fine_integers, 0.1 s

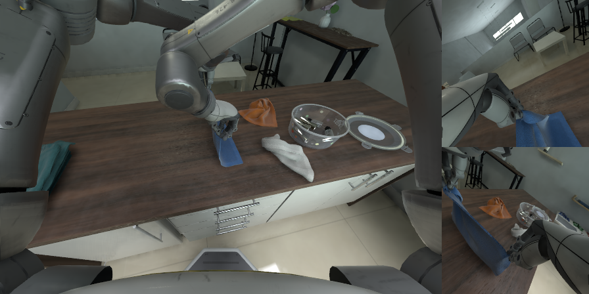R 486 3 1048, 9 5 -100, 51 -86 0, 0, tips 18 48 133, 27 55 136, 5 50 135, -11 51 131. L 776 66 1049, 9 5 -99, -89 -45 -10, 0, tips 17 -40 134, 25 -51 135, 6 -52 136, -11 -51 132. Base. Head 0 49. Camera 135 1 1378, 66 0 -75, 0 -100 0
48612,300,104790,-30046,-8199,-1481,0,1814,4777,13347,2716,5495,13601,520,5022,13471,-1120,5140,13148,77585,6550,104941,-25989,16050,-803,0,1688,-4031,13390,2504,-5132,13481,645,-5219,13593,-1129,-5096,13155,0,0,0,8,8493

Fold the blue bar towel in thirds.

48591,-1629,104829,-30209,-7615,-1479,0,2289,8541,11176,1831,2922,12207,525,3873,12794,-1120,5220,13149,77799,3452,105025,-25613,16589,-935,0,2160,-7948,11274,1785,-2934,12294,507,-3837,12799,-1130,-5171,13155,109,-67,353,18,8486
